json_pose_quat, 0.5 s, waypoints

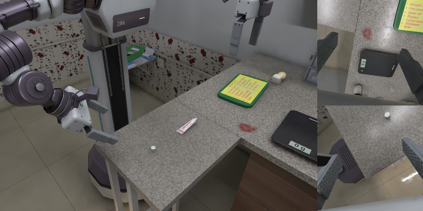R 423 -332 125, 8 66 -75, 92 -34 -20, 104. L 570 79 287, 0 0 -100, 0 100 0, 104. Camera 866 -550 536, -59 55 -59, 68 73 0
{"right": {"position": [0.423, -0.332, 0.125], "rotation": [0.271, -0.788, -0.505, -0.227], "gripper": 0.104}, "left": {"position": [0.570, 0.079, 0.287], "rotation": [0.000, 0.000, -1.000, -0.001], "gripper": 0.104}}

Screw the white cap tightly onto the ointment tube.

{"right": {"position": [0.442, -0.226, 0.114], "rotation": [0.190, -0.506, -0.812, -0.221]}, "left": {"position": [0.570, 0.080, 0.287]}}
